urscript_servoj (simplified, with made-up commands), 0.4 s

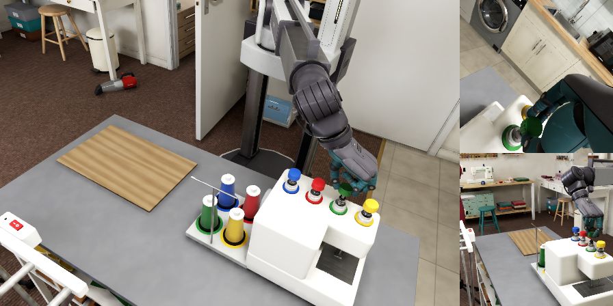R joints -32 94 251 36 -84 -75, 627 487 291, 0 1 -100, -27 96 1, 22, tips 14 27 122, 23 64 123, 6 65 122, -8 28 64, -17 31 57. Torso joints 694. Base. Camera 1201 523 798, -65 -39 -65, -56 82 6
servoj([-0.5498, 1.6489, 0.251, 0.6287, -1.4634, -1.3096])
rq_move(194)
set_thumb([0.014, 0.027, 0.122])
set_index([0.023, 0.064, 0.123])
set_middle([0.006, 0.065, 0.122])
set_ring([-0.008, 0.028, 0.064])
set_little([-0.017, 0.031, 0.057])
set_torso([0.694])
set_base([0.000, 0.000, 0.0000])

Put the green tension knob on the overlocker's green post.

servoj([-0.5512, 1.6394, 0.253, 0.6289, -1.4551, -1.3141])
rq_move(234)
set_thumb([0.017, 0.040, 0.118])
set_index([0.022, 0.056, 0.121])
set_middle([0.006, 0.060, 0.121])
set_ring([-0.008, 0.028, 0.063])
set_little([-0.016, 0.031, 0.058])
set_base([0.000, 0.000, 0.0003])
